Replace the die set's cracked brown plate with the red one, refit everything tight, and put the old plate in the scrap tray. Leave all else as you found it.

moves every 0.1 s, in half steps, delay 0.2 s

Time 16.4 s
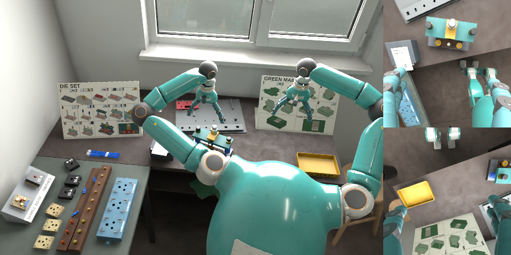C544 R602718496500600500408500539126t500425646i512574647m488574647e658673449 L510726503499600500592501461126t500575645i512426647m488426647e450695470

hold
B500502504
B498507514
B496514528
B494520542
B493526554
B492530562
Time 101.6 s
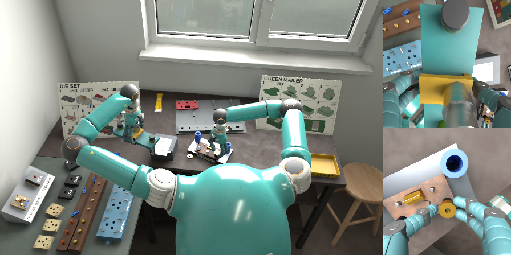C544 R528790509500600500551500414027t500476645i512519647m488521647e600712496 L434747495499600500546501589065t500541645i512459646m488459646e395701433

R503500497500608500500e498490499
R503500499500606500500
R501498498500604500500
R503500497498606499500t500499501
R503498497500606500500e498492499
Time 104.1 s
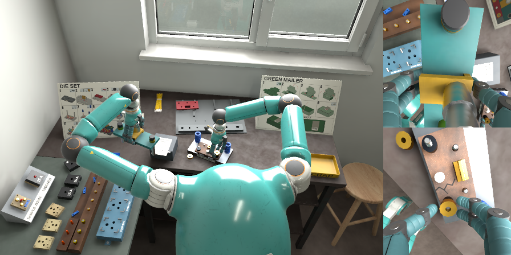C544 R528790508500600500565501576030t500476646i512523647m488523647e597705496 L434747495499600500546501589065t500541645i512459646m488459646e395701433

R502500501500496500500t500506500m500495500
R502500501500492500500t500506500i500495500m500495500
R502500501500482500500t500501500i500494500m500495500
R503500499500450500500i500499500m500495500
R501498498502420501500t500503499i500499500m500499500
R502498496501402503500t500510497i500495498m500497499e504504500
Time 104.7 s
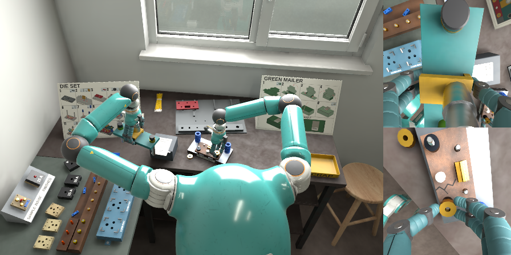C544 R528790508500600500555500583021t500479646i512518647m488517647e597706496 L434747495499600500546501589065t500541645i512459646m488459646e395701433

R501498498499396502500t500515494i500490496m500493497
R501498498500394500500t500513495m500492496
R501498498500394500500t500513495i500489496m500491496e502506501
R501498498500392500500
R501496498500394500500e500500500
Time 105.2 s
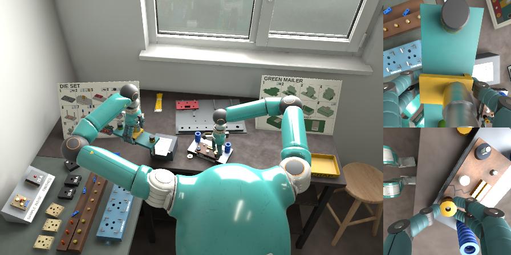C544 R528790508500600500468500595017t500482645i512517647m488516646e598708496 L434747495499600500546501589065t500541645i512459646m488459646e395701433

R503496497499394502500t500513495m500490497
R503496497499394502500t500515494i500488495m500489496
R503496497500392500500t500516494i500486495m500487496e504504500
R503498497500392500500m500487495
R503498497500394500500m500486495e500502500
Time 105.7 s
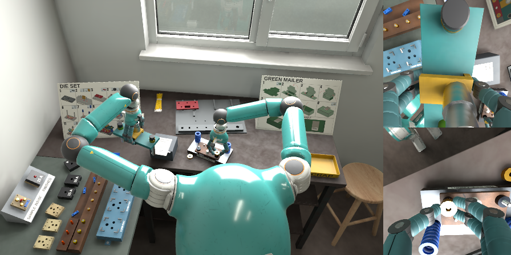C544 R529790508499600500403499526017t500483645i512517647m488517646e599709496 L434747495499600500546501589065t500541645i512459646m488459646e395701433

R503496497500394500500
R503496497500392500500
R503498497500394500500e500500500
R503496497500394500500
R505496498500394500500
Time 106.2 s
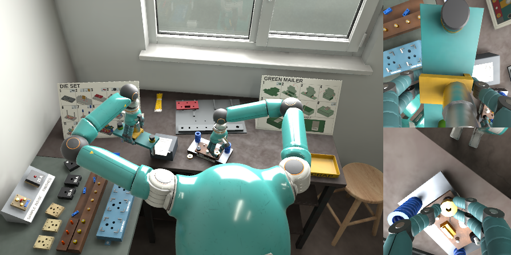C544 R528790508499600500425499434017t500483646i512517647m488517647e600711496 L434747495499600500546501589065t500541645i512459646m488459646e395701433

R505498498500392500500
R505496498500394500500e500500500
R505496498501394498500
R504496500501394498500
R504500500500394500500e500502500
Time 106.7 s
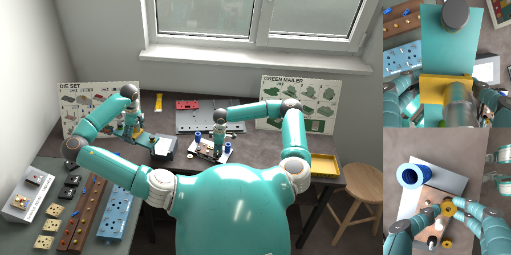C544 R528789508499600500513500401017t500483646i512516647m488516647e600712496 L434747495499600500546501589065t500541645i512459646m488459646e395701433

R504500500500392500500
R504500500500394500500
R503500499500402500500
R504500500500438500500e500498500
R504500502501478498500
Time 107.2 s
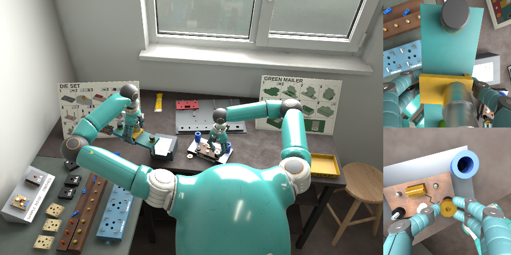C544 R528789508499600500590501456016t500483646i512516647m488516646e600713496 L434747495499600500546501589065t500541645i512459646m488459646e395701433

R504500502501496498500
hold
hold
R504498500
R503494499500504500500
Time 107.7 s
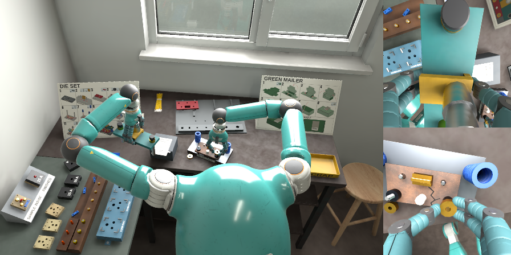C544 R528789508500600500596500474016t500483646i512516647m488516646e599712496 L434747495499600500546501589065t500541645i512459646m488459646e395701433

R504484500500520500500
R508474497500540500500
R520478493501564498500
R531488489501584498500
R539494486500592500500e535482489
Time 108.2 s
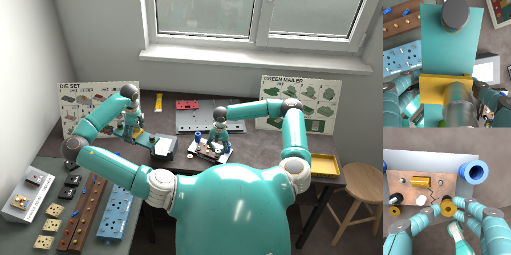C544 R529785508499600500589500455016t500483646i512516647m488516646e602710495 L434747495499600500546501589065t500541645i512459646m488459646e395701433

R540498487500594500500
R539498486500594500500
R539500484498594499500
R539498486500594500500e534490486
R540500487501594498500e532486486
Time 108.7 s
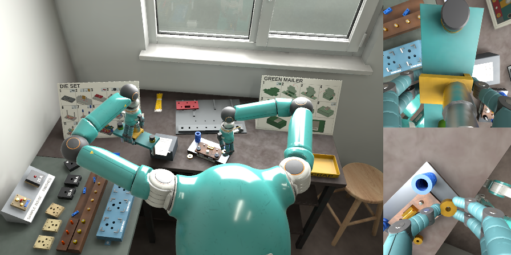C544 R539784504499600500525500403016t500483646i512516647m488516646e612708492 L434747495499600500546501589065t500541645i512459646m488459646e395701433

R539498486499594497500e532492486
R539498486500594500500e536492483
R539506486500594500500e536494483
R537510485500594500500e529496484
R530518487498594499500
